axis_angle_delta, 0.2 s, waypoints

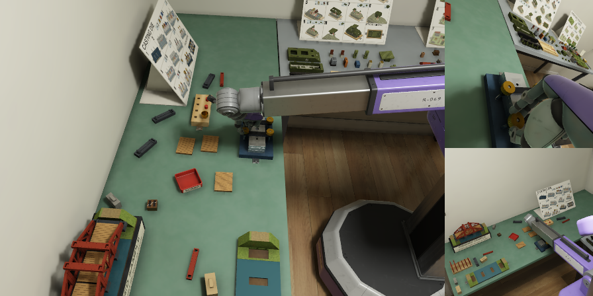R 726 -84 77, 1 0 -100, -67 -75 -1, 16, tips 10 30 121, 24 59 122, 6 64 123, -8 28 65, -17 31 56. Base. Camera 758 807 975, 3 -66 -75, -100 -7 2

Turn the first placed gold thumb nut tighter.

position: -0.1 -0.1 0.0; rotation: 0.02 0.04 -1.00 13.3; gripper: 0.1; thumb: 1.3 1.7 -0.6; index: -0.2 -0.4 -0.1; middle: -0.1 -1.0 -0.4; ring: -0.1 0.1 -0.1; little: 0.1 0.0 0.1
base: 0.0 0.0 0.0
